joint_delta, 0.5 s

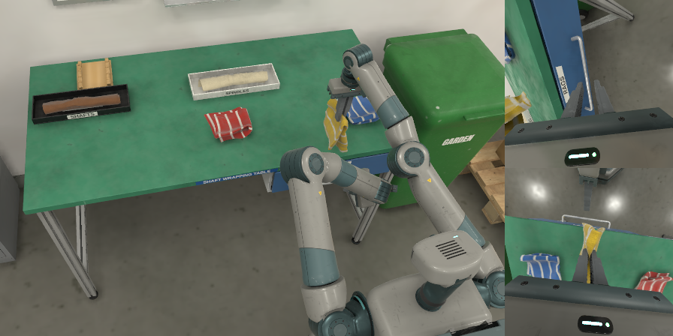R joints 118 -16 -98 3 -73 115 -158, 727 -7 1035, 1 0 -100, 0 100 0, 7. L joints 126 4 -120 119 -110 66 31, 595 -32 802, 64 0 -77, -77 0 -64, 26. Torso joints 443. Base. Camera -269 605 2195, 58 -18 -80, -24 -97 5

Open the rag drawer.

R500501500502500500501501 L485492484500452509527500 B500500500
